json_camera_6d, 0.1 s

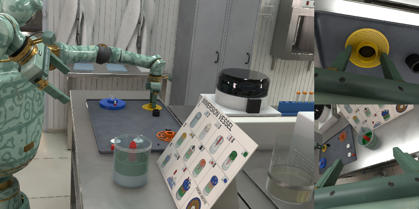R -243 -55 990, 56 54 63, 16 68 -72, 110. L -23 -7 1961, -10 94 32, 17 34 -93, 62. Base. Camera 1522, 9 -95 -31
{"right": {"position": [-0.243, -0.055, 0.990], "rotation": [0.810, -0.507, -0.296, 0.160, 0.675, -0.720], "gripper": 0.110}, "left": {"position": [-0.023, -0.007, 1.961], "rotation": [0.981, 0.036, 0.189, 0.166, 0.337, -0.927], "gripper": 0.062}, "base": [0.000, 0.000, 0.000]}

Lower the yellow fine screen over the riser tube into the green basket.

{"right": {"position": [-0.243, -0.055, 0.990], "rotation": [0.810, -0.507, -0.296, 0.160, 0.675, -0.720], "gripper": 0.110}, "left": {"position": [-0.024, -0.007, 1.961], "rotation": [0.981, 0.035, 0.188, 0.166, 0.337, -0.927], "gripper": 0.062}, "base": [0.000, 0.000, 0.000]}
